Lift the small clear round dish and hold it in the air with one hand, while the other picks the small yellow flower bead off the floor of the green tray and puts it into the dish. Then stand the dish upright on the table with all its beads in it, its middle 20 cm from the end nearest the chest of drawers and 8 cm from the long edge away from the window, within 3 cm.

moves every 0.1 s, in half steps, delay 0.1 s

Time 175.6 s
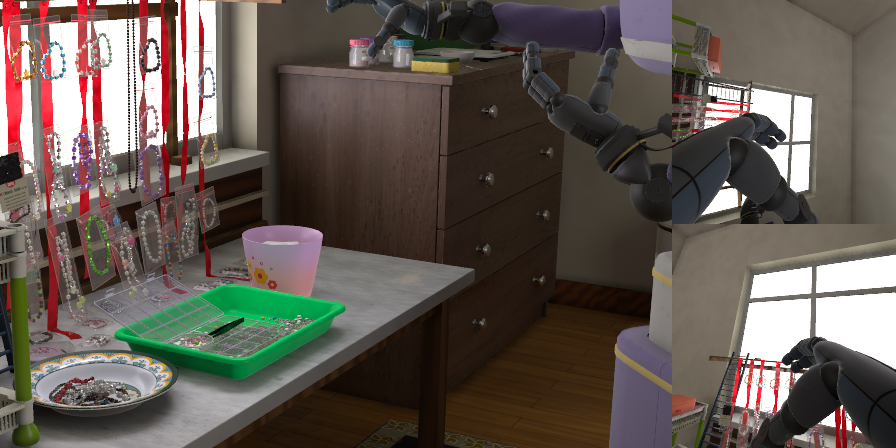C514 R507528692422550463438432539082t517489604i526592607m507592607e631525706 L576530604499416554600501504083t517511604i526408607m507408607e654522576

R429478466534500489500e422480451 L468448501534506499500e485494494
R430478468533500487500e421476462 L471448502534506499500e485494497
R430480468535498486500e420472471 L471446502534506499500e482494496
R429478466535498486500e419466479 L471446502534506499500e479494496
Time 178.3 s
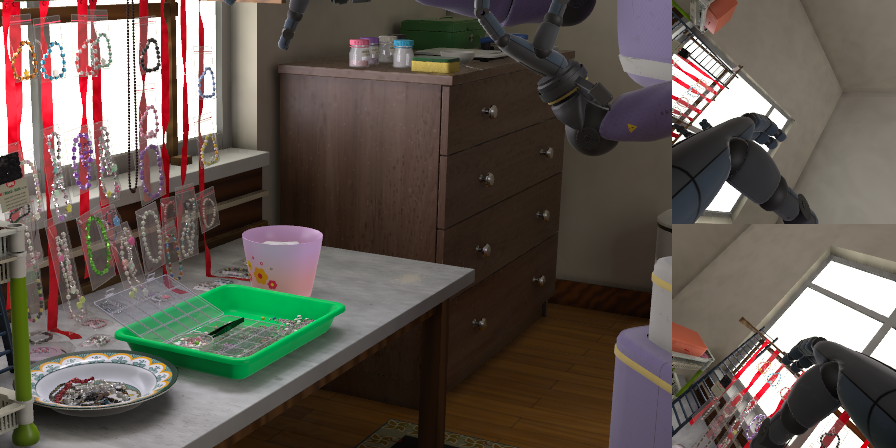C514 R473525677436577498423436498082t517489604i526592607m507592607e592517694 L561511603500400500600500494083t517511604i526408607m507408607e644526574

R500550500e496546498 L502552499e496544498
R502552499e498546497 L500554500e496544501
R503546500e498546497 L501546502e496544498
R503544500e496546498 L503544500502500499500e499544496
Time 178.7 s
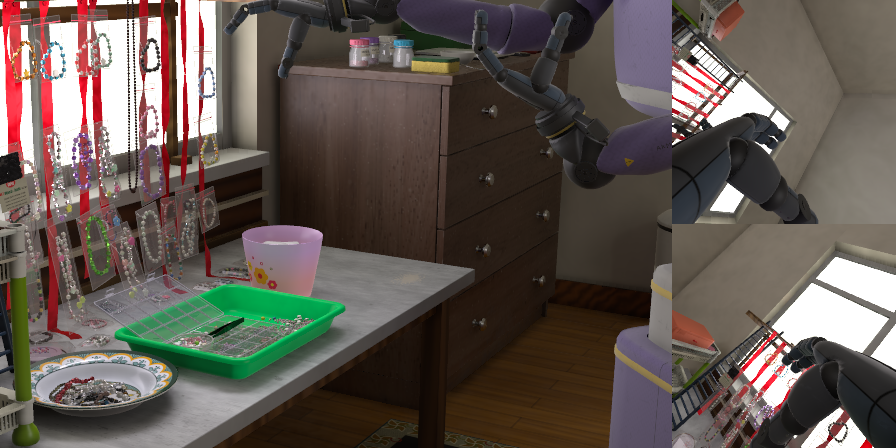C514 R473536677436577498423436498082t517489604i526592607m507592607e592527693 L561521603500400500600500494083t517511604i526408607m507408607e644535574

R502544499e496546498 L502544499e498544494
R502542499e496546498 L502544499e498544494
R503542500e496546498 L502542499e496544495
R503542500e496546498 L503542500e498544494
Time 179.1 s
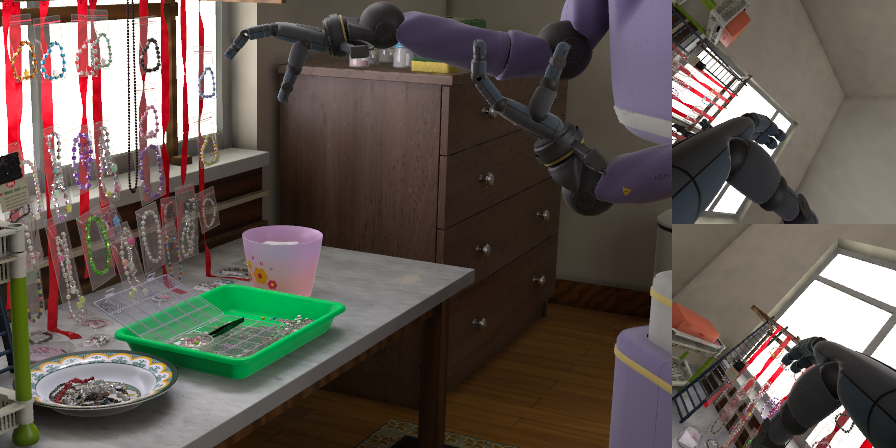C514 R473547677436577498423436498082t517489604i526592607m507592607e592538693 L561532603499400500600499494083t517511604i526408607m507408607e644545573

R502542499e494546499 L501542502e496544495
R502542499e494548499 L501542502e498546494
R501544502e494548499 L502544499e498546494
R503544500e496548498 L502544499e498546494
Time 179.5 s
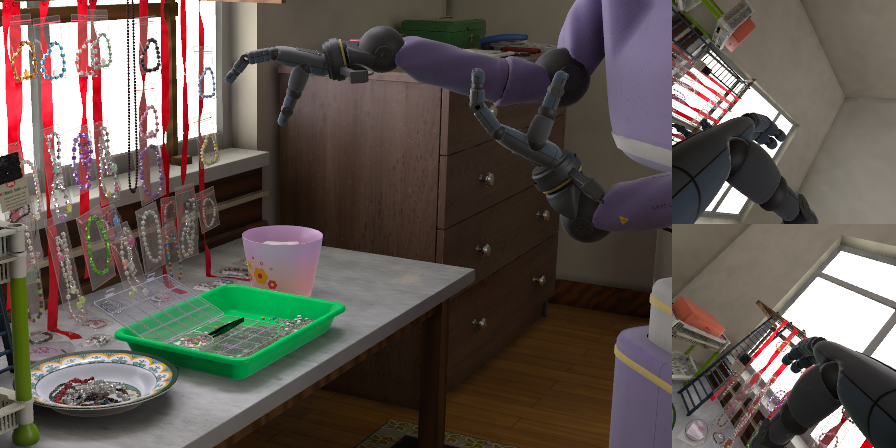C514 R473555677436577498423436498082t517489604i526592607m507592607e592548693 L560540603499400500600499494083t517511604i526408607m507408607e643555572

R503542500e496548498 L503544500e496544495
R502542499e494546499 L501544502e496544495
R502542499e494546499 L501544502e497544492
R502540499e494546499 L502542499e497544492
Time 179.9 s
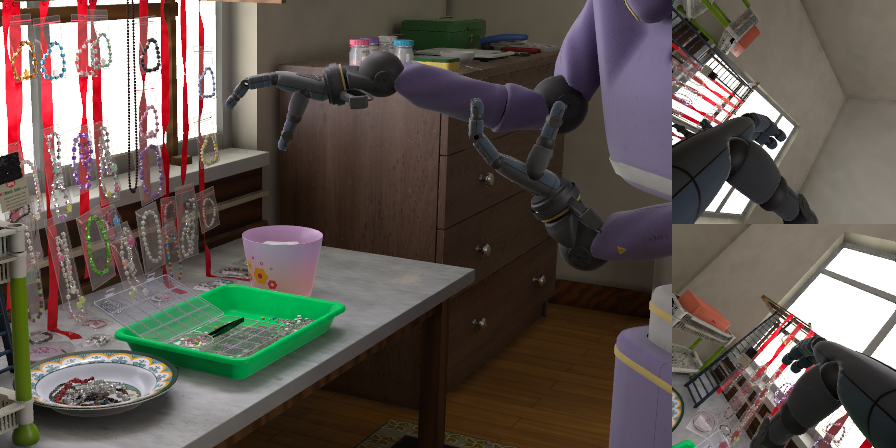C514 R473565677436577498423436498082t517489604i526592607m507592607e591559693 L560550603499400500600499494083t517511604i526408607m507408607e643565571

R503540500e493546498 L502542499e498544494
R501540502e493546498 L502540499e498544494
R501542502e493546498 L501540502e497544492
R502540499e493546498 L501542502e497544492
